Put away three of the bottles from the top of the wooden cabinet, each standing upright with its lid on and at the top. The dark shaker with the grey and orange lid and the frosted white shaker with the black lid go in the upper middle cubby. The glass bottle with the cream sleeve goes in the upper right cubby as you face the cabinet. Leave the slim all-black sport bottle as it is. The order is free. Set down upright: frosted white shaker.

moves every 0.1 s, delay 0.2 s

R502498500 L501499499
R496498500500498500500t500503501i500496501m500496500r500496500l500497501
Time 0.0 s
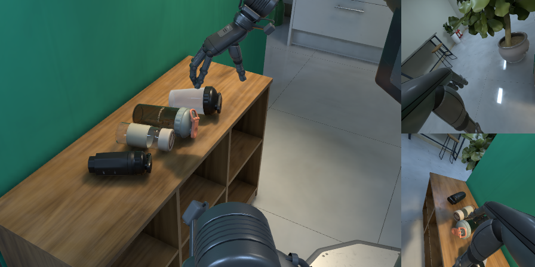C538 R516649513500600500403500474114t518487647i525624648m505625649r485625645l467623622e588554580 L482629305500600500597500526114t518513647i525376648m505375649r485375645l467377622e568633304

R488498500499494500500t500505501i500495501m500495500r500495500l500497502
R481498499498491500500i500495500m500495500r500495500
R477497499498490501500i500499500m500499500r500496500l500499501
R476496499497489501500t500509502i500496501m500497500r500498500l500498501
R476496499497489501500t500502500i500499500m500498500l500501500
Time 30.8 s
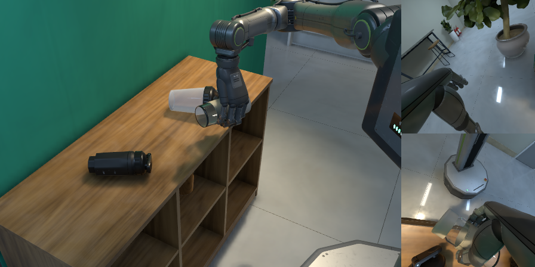C538 R521676516468587537550549428064t518513648i524595649m504595649r485595644l467592630e575623574 L482660305500600500597500526114t518513647i525376648m505375649r485375645l467377622e568664304

R514504504500496497500t499532495i501483498r501495500
R527511508501492494500
R541518514502488491500
R549522517503485490500
R554526522504484489500
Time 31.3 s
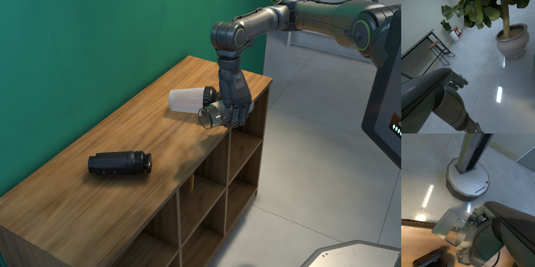C538 R524678517470588536554547431064t518513648i525595649m504595649r485595645l467592630e577623575 L481660305500600500597500526114t518513647i525376648m505375649r485375645l467377622e568664304

R555529526505483489500
R552534532506483491500
R547538536507484493500
R542541540509485495500
R538542542512485497500
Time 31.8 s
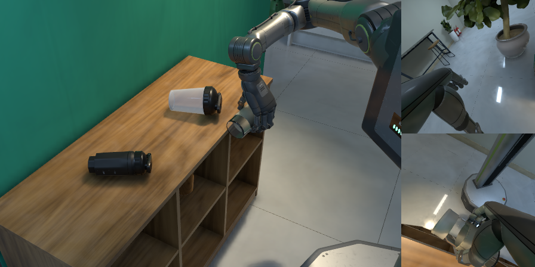C538 R545690527475590535575542448064t518513648i526595649m504595649r486596645l467593630e592622578 L482660305500600500597500526114t518513647i525376648m505375649r485375645l467377622e568664304

R534542544514485499500
R529541544515486501500
R523540542516487502500
R517537540516488503500
R512534536517488503500
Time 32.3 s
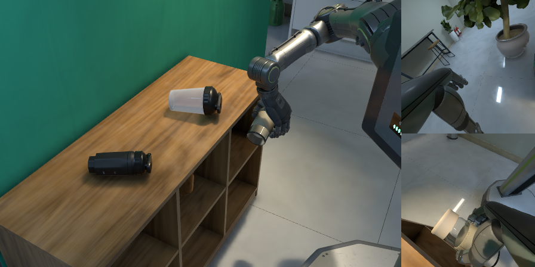C538 R559708545469585543585545473064t518513648i526595649m504595649r486596645l467593630e613634575 L482660305500600500597500526114t518513647i525376648m505375649r485375645l467377622e568664304

R508531533518489503500
R504529528519490502500
R501527524519491502500
R497524519520491501500t501532495i499483498m501492499l499498500
R494522516520491500500
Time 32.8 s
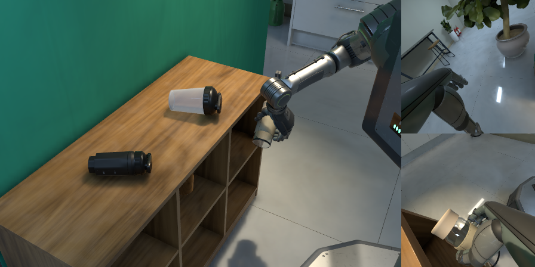C538 R564722560458572555586551499064t517513648i526595649m504596649r486596645l467593630e632651564 L482660305500600500597500526114t518513647i525376648m505375649r485375645l467377622e568664304

R491521512521492500500
R490520510521492500500
R487519506522492499500
R486518504523492499500
R483517500523492498500
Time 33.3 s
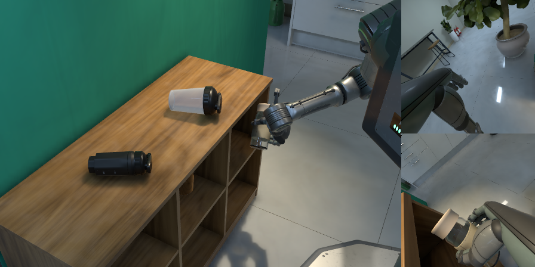C538 R561732568450555567584548524064t518513648i525595649m505596649r485596645l466592630e640670545 L482660305500600500597500526114t518513647i525376648m505375649r485375645l467377622e568664304

R482516498524492498500
R480515496524492497500t502532494m500491498l501499500
R479514494524491497500
R477513494524491497500
R476513494524491496500
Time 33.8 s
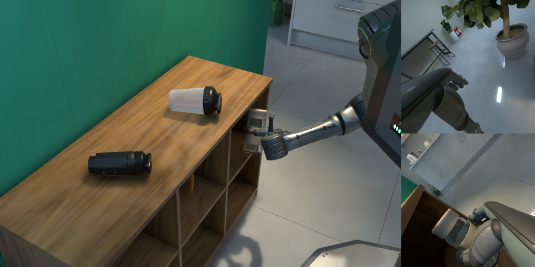C538 R555738570443533575582533547064t518513648i525595649m505596649r485596645l467592630e638685526 L482660305500600500597500526114t518513647i525376648m505375649r485375645l467377622e568664304

R474513495524491496500
R471514497522491496500
R467513505519492497500
R466512512515493497500
R468510519
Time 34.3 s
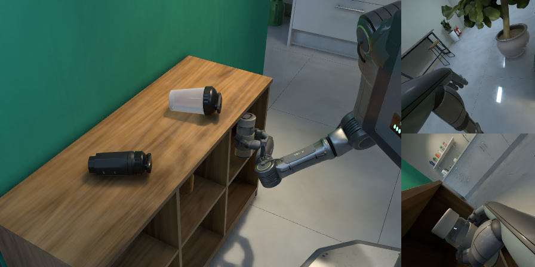C538 R545743569435511575576509565064t518514648i525595649m505596649r485596645l467592630e627694513 L482660305500600500597500526114t518513647i525376648m505375649r485375645l467377622e568664304

R473508521504498499500
R479507520
R484507516
R489507511
R493508507
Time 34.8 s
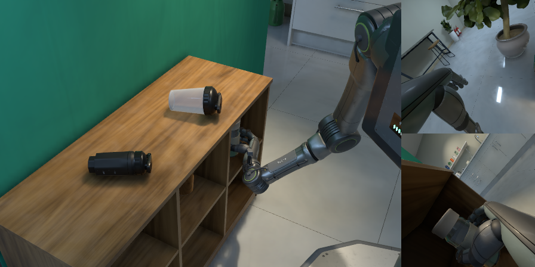C538 R532748576430502572572498570064t518513648i525595649m505596649r485596645l467592630e610695513 L482660305500600500597500526114t518513647i525376648m505375649r485375645l467377622e568664304

R496507504
R498505502
R499503501
hold
hold
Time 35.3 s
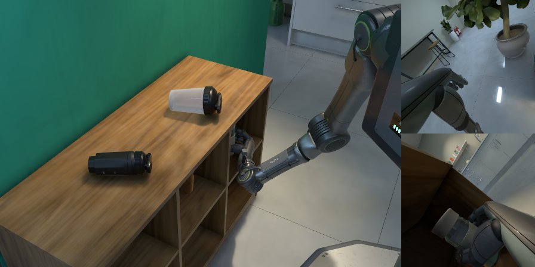C538 R529751579430502572572498570064t519514648i525596649m505596649r486595645l467592630e603695513 L482660305500600500597500526114t518513647i525376648m505375649r485375645l467377622e568664304

hold
R500499500500500500500
Rt498531495l501499500
hold
hold
R501499500
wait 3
R500499500t498530495m500492499
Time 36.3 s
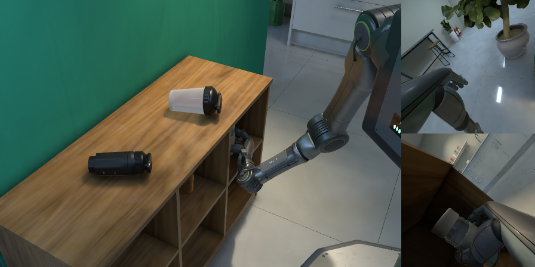C538 R528751579430502572572498570064t519513648i525595649m505595649r486595645l468592630e602695513 L482660305500600500597500526114t518513647i525376648m505375649r485375645l467377622e568664304

Rt499515499i500492500m500496500r500498500
Rt501500500i500501500m501500500r500501500l500501500
Rt500499500m500501500
Ri500501500r500501500l500501500
Rt499500500i500501500m500501500r500501500l500502500
Rt500499500i500501500m500502500r500502500l500502500
Rt500496500i500505500m500505500r500506500l500506500
Rt499497500i500504500l500507500
Rt499499500l500508500
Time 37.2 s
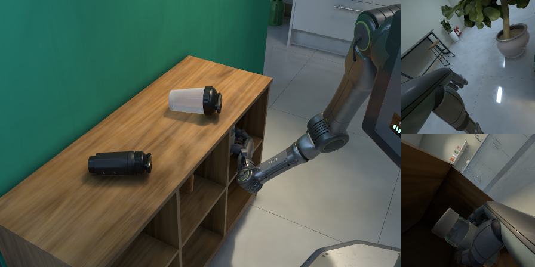C538 R528751579430502572572498570070t519510648i525598649m505598649r486597645l468594630e602695513 L482660305500600500597500526114t518513647i525376648m505375649r485375645l467377622e568664304

Rl500507500
R505499496t499498500i500504500m500504500r500504500l500506500
R512500489t499494500i500508500m500507500r500507500l500507498
R520499481499500500500t499493500m500508500r500507500l500506498
R526497475
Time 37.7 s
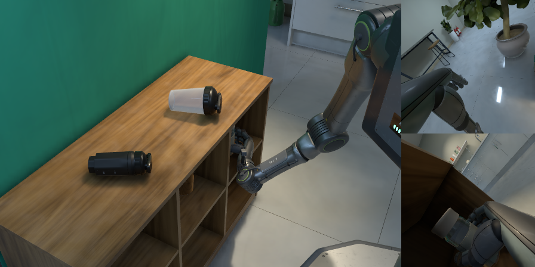C538 R528751579430502572572498570077t519508648i525602649m505603649r486603645l468606630e603695513 L482660305500600500597500526114t518513647i525376648m505375649r485375645l467377622e568664304

R532494473496503503500
R538491474491506506500
R541489478486509510500
R540488483483510511500
R535489488483511511500
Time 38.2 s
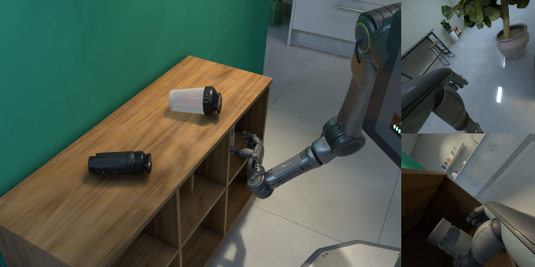C538 R539750570433505574574503567091t517501648i525609649m505610649r485610645l468612628e616696510 L482660304500600500597500526114t518513647i525376648m505375649r485375645l467377622e568664304

R530489491484510510500
R521492495488508508500
R512495498
R505497499
R502499500499500501500
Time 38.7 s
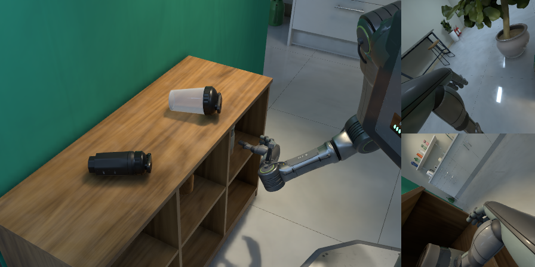C538 R554746565442514581580528553091t517501648i525609649m505610649r486610645l468612628e632693511 L482660304500600500597500526114t518513647i525376648m505375649r485375645l467377622e568664304

hold
hold
R512492501496502503500t500497500i500504500m500503500r500504500l499503499
R524485503493505506500t500494500i500507500m500506500r500507500l499505498
R532478506488508509500t500493500i500508500m500507500r500508500l500506497
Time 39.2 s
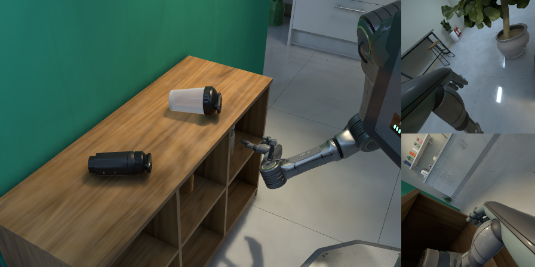C538 R555746565443515581580531551091t517501648i525609649m505610649r486610645l468612628e633693511 L482660304500600500597500526114t518513647i525376648m505375649r485375645l467377622e568664304

R533475508485509510500l500504498
R528473509482510511500
R525473509481511512500
R520472507481511512500
R517472506482511512500
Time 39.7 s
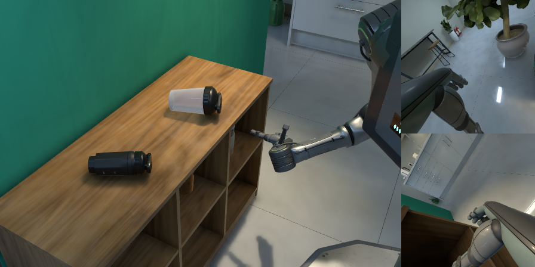C538 R566739567450523583580547536107t517493648i525618649m505618649r485619645l467616626e645685520 L482660304500600500597500526114t518513647i525376648m505375649r485375645l467377622e568664304

R513471503482512511500
R510470501482512511500
R507469497482513510500
R504468494483513509500
R500466489484513508500
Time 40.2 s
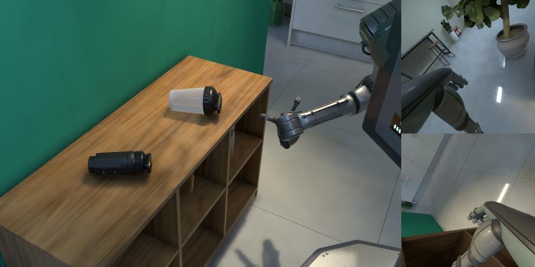C538 R573728569458537583574567508107t517493648i525618649m505618649r485619645l467617626e648670541 L482660305500600500597500526114t518513647i525376648m505375649r485375645l467377622e568664304

R496465486484514507500
R490464481485515505500
R485463478486516504500
R478463475487516503500
R472462474487517503500
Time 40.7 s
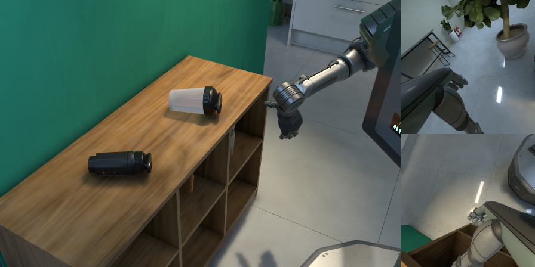C538 R573717565467550580566573481107t517493648i525618649m505618649r485619645l467617626e639648564 L482660305500600500597500526114t518513647i525376648m505375649r485375645l467377622e568664304

R465462473487518502500
R458461473487519502500
R452460472488520502500
R447459473488520502500
R443458475487520502500
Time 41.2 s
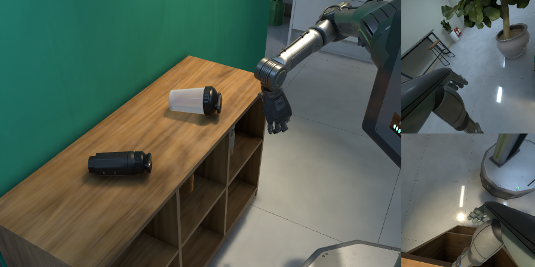C538 R562701553485566574553569450107t517493648i525618649m505618649r485619645l467617626e613629577 L482660305500600500597500526114t518513647i525376648m505375649r485375645l467377622e568664304

R441458477487520502500
R439459481487521503500
R438461484486521504500
R436463489486521504500
R436466493486520505500
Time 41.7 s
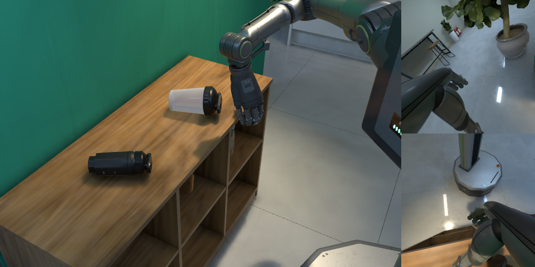C538 R543687543501577564537559429107t517493648i525618649m505618649r485619645l467617626e588614579 L482660305500600500597500526114t518513647i525376648m505375649r485375645l467377622e568664304

R436470499486520505500
R439474504486519505500
R443478508487518505500
R448481510488516505500
R456484509490514505500
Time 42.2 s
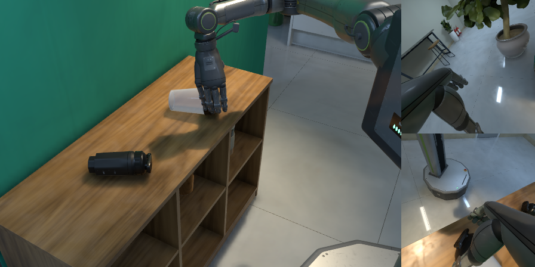C538 R518675539514588546511544411107t517493648i525618649m505618649r485619645l467617626e575610577 L482660305500600500597500526114t518513647i525376648m505375649r485375645l467377622e568664304

R464487508492512505500
R475491506495508504500
R485494504497505502500
hold
R498497501
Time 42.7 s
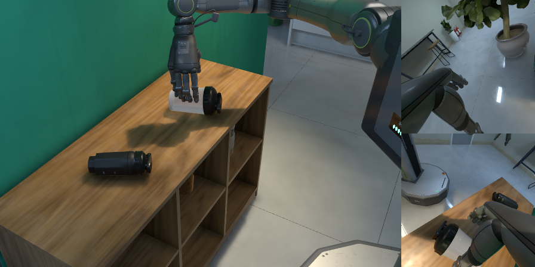C538 R498668542516595527488529405107t517493648i525618649m505618649r485619645l467617626e568613574 L482660305500600500597500526114t518513647i525376648m505375649r485375645l467377622e568664304

R500498500500500501500
hold
hold
hold
R503511501500501500500
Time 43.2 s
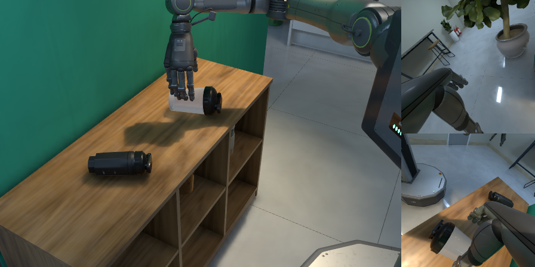C538 R496668542516595525486528405107t517493648i525618649m505618649r485619645l467617626e567613573 L482660305500600500597500526114t518513647i525376648m505375649r485375645l467377622e568664304

R505524504
R506534506
R507537508500501500500
R507534508
R507529507t501501500i500499500m500499500l500498501
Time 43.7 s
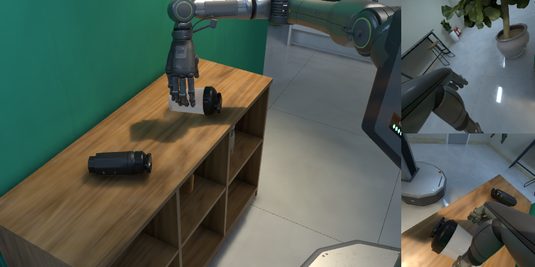C538 R497676544516595525485527405107t517493648i525618649m505618649r485619645l467617626e569617573 L482660305500600500597500526114t518513647i525376648m505375649r485375645l467377622e568664304

R506523505t501504500i500496500m500496500r500496500l500495502
R505518504
R503511503t500504500i500496500m500496500r500496500
Rt500504500i500496500m500496500r500496500l500498501
Rt500504500m500496500r500496500l500495502
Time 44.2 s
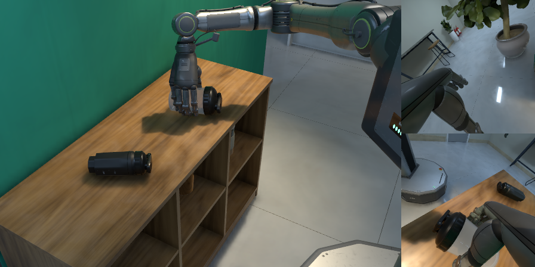C538 R499687546516595525485527405100t518497648i525614650m505614649r485615645l467612628e572625572 L482660305500600500597500526114t518513647i525376648m505375649r485375645l467377622e568664304

Rt500504500i500497500m500496500r500496500l500492502
Rt500504500i500497500m500495500r500496500l500492501
Rt500504500i500496500m500495500r500496500l500494500
Rt500503500m500495500r500496500l500495500
Rt500503500i500496500m500495500r500496500l500494500
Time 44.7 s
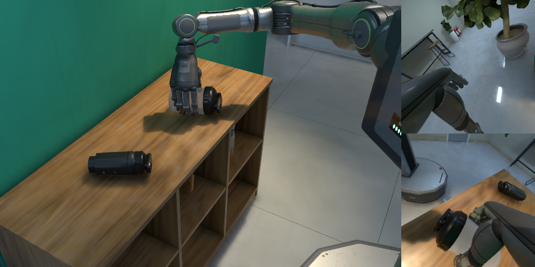C538 R499688547516595525485527405089t518503648i525610650m505609649r486610645l467603630e572626572 L482660305500600500597500526114t518513647i525376648m505375649r485375645l467377622e568664304

Rt500504500m500495500r500496500l500494500
Rt500499500i500496500m500495500r500496500l500495500
Ri500496500m500499500r499496500l500495500
Rr499496500l500499500
Ri500496500r500495500l500501500
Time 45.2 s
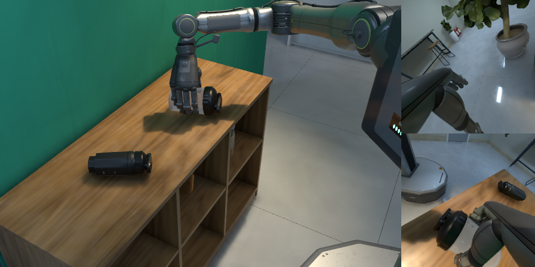C538 R499688547516595525485527405080t518505648i525604650m505601650r486603645l467594630e572626572 L482660305500600500597500526114t518513647i525376648m505375649r485375645l467377622e568664304

Rt500505500i500499500m500498499r500496500l500507500
Rt500518500i500493500m500495499l500506500
Rt501529498i499487499m500492499
R501494499t501531498i499485499m500492499r500496499l500500501
R500486497t501531497i499483499m500490499l500498500
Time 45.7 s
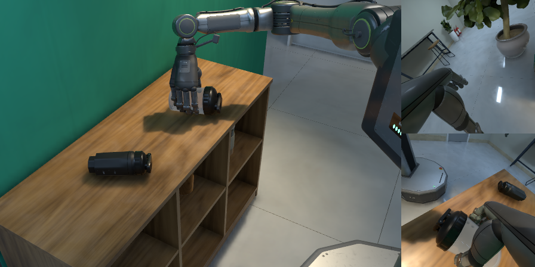C538 R499688547516595525485527405077t518506648i525602649m505600649r485599645l467599630e572626572 L482660305500600500597500526114t518513647i525376648m505375649r485375645l467377622e568664304

R502479492500498501500m500489499r501495499l500499500
R505476482500495501500
R512478472500490502500l500499500
R518483461499485502500
R524489453498481503500
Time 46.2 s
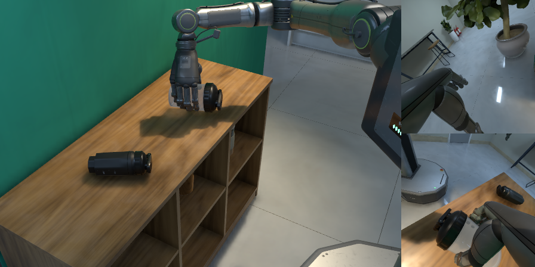C538 R499683545515596525486527405076t519507648i524601649m505600649r485598644l467598630e572622573 L482660305500600500597500526114t518513647i525376648m505375649r485375645l467377622e568664304

R528493448498479504500
R531497447498478504500
R534500447497477505500
R535503449497477505500
R536506451497477506500
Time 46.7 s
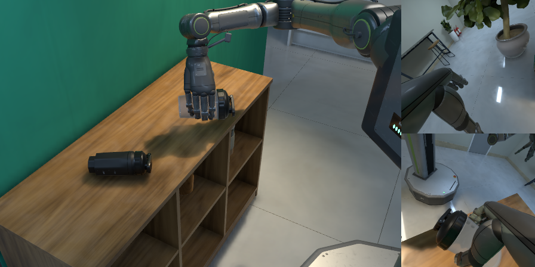C538 R509679524502596527513526404076t519507648i524601649m505600649r485598644l467597630e573622574 L482660305500600500597500526114t518513647i525376648m505375649r485375645l467377622e568664304

R535508454497477506500
R535512458497478507500
R534516462497478507500
R533520466498478508500
R529527472499478509500
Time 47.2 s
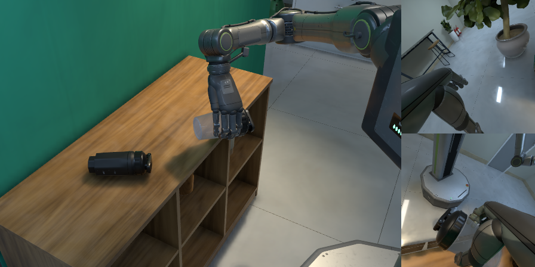C538 R522683505485597522541526413076t519507648i524601649m505600649r485598644l467597630e575633570 L482660305500600500597500526114t518513647i525376648m505375649r485375645l467377622e568664304

R525535478500479510500t499531496i500483498l500499500
R519544485502480511500
R514550491504481512500
R509552496506482513500
R504551500508484513500
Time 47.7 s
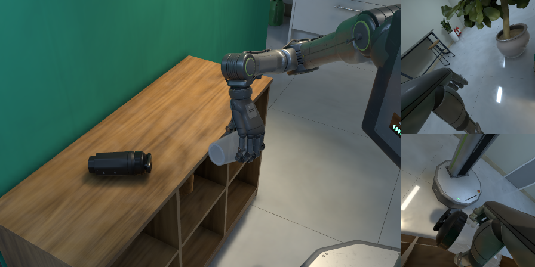C538 R531697495466593514562533429076t518507648i525601649m505599649r485598644l467596630e585656561 L482660305500600500597500526114t518513647i525376648m505375649r485375645l467377622e568664304

R499547503510487513500
R497541505511489513500
R497531505509492510500
R498517503506495506500
hold
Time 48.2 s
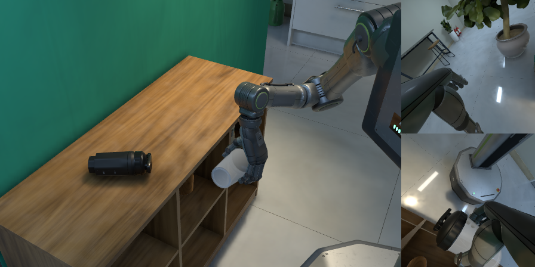C538 R531717495447583515567553447076t518507648i525601649m505599649r485598644l467596630e603678543 L482660305500600500597500526114t518513647i525376648m505375649r485375645l467377622e568664304

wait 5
R500499500
hold
hold
hold
R500505499504499505500
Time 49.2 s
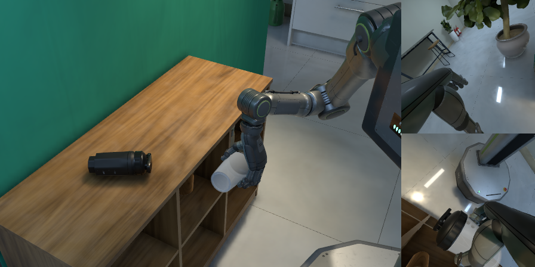C538 R530720496443581517566557451076t518507648i525601649m505599649r485598644l467596630e607682538 L482660305500600500597500526114t518513647i525376648m505375649r485375645l467377622e568664304

R499510497508498509500
R499513494511497512500
R499511492514497512500
R500507491515497512500
R499502490516497511500
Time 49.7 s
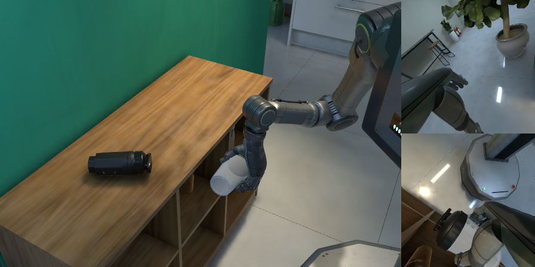C538 R529723495436573522562566458076t518507648i525601649m505599649r485598644l467596630e613687530 L482660305500600500597500526114t518513647i525376648m505375649r485375645l467377622e568664304

R499497491518497509500
R498494491519497508500t500531497i500483499m501490498r499496500
R496494494520496507500
R494497497521496507500
R489505502523495507500
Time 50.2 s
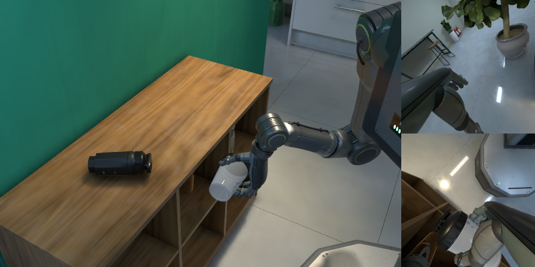C538 R527723492425557533553582478076t518507648i525601649m505599649r485598645l467596630e624698502 L482660304500600500597500526114t518513647i525376648m505375649r485375645l467377622e568664304

R484514507524493506500
R480521512524492505500
R479525517523491505500
R480523519523490504500
R483520520523490504500
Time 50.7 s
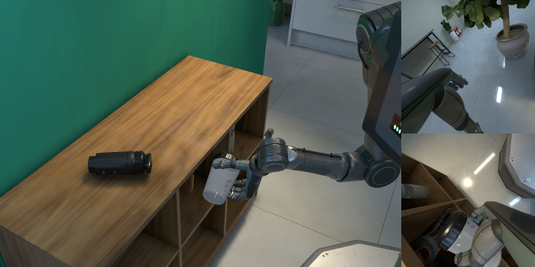C538 R520726495417538541546588510076t518507648i525601649m505600649r484598645l467596630e630700480 L482660304500600500597500526114t518513647i525376648m505375649r485375645l467377622e568664304

R486513518523489503500
R489509516523489503500
R494507514523489502500
R498507512523489501500
R501509511523490500500
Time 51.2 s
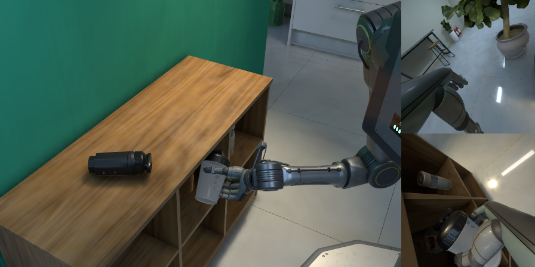C538 R513732502410520538537582544076t518507648i525601649m505600649r484598645l467596630e632699479 L482660304500600500597500526114t518513647i525376648m505375649r485375645l467377622e568664304

R502511509523490499500
R502512507523490499500
R501513505523490498500
R499512501523491498500
R496511497523491498500
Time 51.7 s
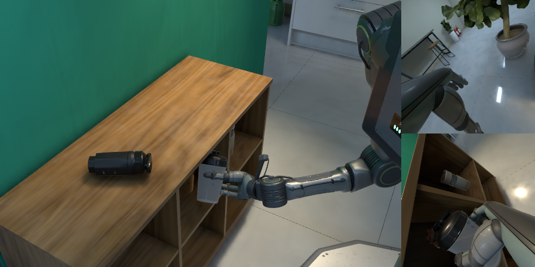C538 R513736506405509529528562573076t518507648i525601649m505600649r484598645l467596630e635699479 L482660304500600500597500526114t518513647i525376648m505375649r485375645l467377622e568664304

R491510490523492499500
R486509486523492499500
R478508481523492499500
R471508479523493498500
R464507478523493498500
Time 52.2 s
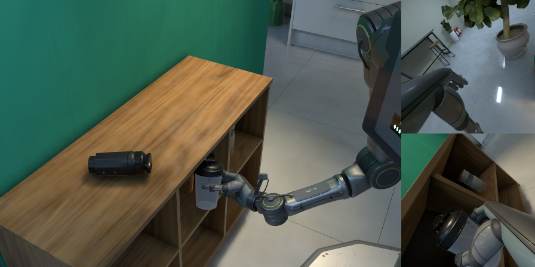C538 R509740503402503519519533592076t518507648i525601649m505600649r484598645l467596630e632699478 L482660304500600500597500526114t518513647i525376648m505375649r485375645l467377622e568664304

R458507478522494499500
R456507482518495499500
R457508487512497499500
R461508494507498499500
R466507499
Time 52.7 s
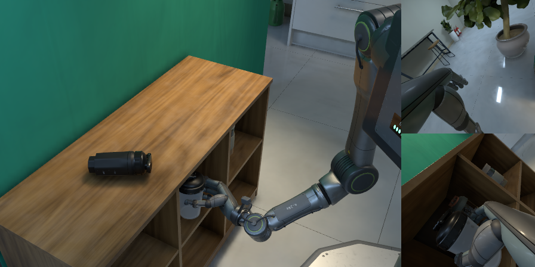C538 R493744494401500511511503599076t518507648i525601649m505599649r484598645l467596630e614702476 L482660304500600500597500526114t518513647i525376648m505375649r485375645l467377622e568664304

R472507501
R479507502
R485508502
R491508501
R495507501
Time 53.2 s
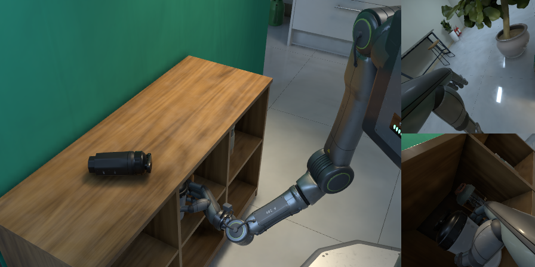C538 R481747493400500510510499600076t518507648i525601649m505599649r484598645l467596630e596702476 L482660304500600500597500526114t518513647i525376648m505375649r485375645l467377622e568664304

R498506500t501531497m500490498r501495500
R499504500
hold
hold
hold
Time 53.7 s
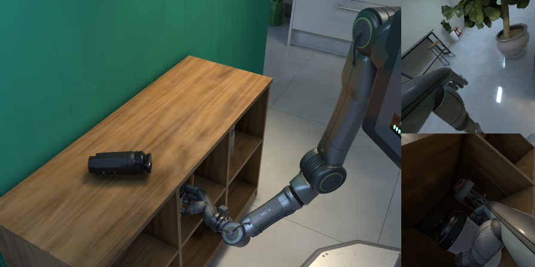C538 R479750493400500510510499600076t518507648i525601649m505599649r485598645l467596630e591701475 L482660304500600500597500526114t518513647i525376648m505375649r485375645l467377622e568664304

R500499500
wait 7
Rt501530497i500484499r500496500
R500499500500500500500t500514500i500493500m500495500r500498500
Rt500499500i499500500m500500501r500499500
Ri500501500m500501500r500501500l500501500
hold
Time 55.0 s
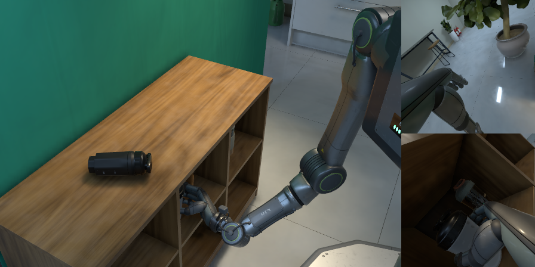C538 R478750493400500510510499600076t518507648i525601649m505600649r485598645l467596630e591701475 L482660304500600500597500526114t518513647i525376648m505375649r485375645l467377622e568664304

Rt500501500i500501500m500501499r500502500l500502500
Rt500499500i500502500m500502500r500502500l500503500
Rt500496500i500506500m500506500r500506500l500506500
Rt500496500m500507500r500509500l500509500
Rt500498500m500505500l500509499
Rt500501500l500506499
R507499500t500498500i500504500m500504500r500505500l500507498
